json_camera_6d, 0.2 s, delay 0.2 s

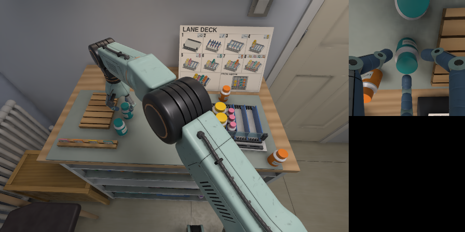R -211 -46 730, 0 59 81, -83 -45 33, 51, tips 0 -34 146, 29 17 146, -29 16 146. Base. Head 3 54. Camera 1512, 0 -59 -81
{"arm": {"position": [-0.211, -0.046, 0.730], "rotation": [-0.562, 0.669, -0.486, -0.827, -0.454, 0.332], "gripper": 0.051, "thumb": [0.000, -0.034, 0.146], "index": [0.029, 0.017, 0.146], "middle": [-0.029, 0.016, 0.146]}, "base": [0.000, 0.000, 0.000], "head": [0.051, 0.944]}

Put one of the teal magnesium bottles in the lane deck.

{"arm": {"position": [-0.211, -0.046, 0.730], "rotation": [-0.562, 0.669, -0.486, -0.827, -0.454, 0.331], "gripper": 0.042, "thumb": [0.000, -0.030, 0.146], "index": [0.025, 0.015, 0.146], "middle": [-0.025, 0.014, 0.146]}, "base": [0.000, 0.000, 0.000], "head": [0.050, 0.944]}
